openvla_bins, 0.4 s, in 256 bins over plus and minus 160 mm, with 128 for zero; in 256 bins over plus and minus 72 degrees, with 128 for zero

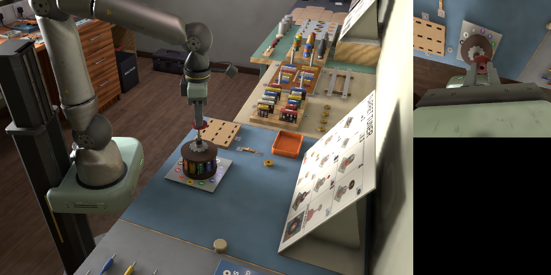R -21 -51 958, 2 83 56, -2 56 -83, 21. Base. Camera 703, -1 -82 -57

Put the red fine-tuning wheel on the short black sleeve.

126 125 141 128 128 128 36 128 128 128
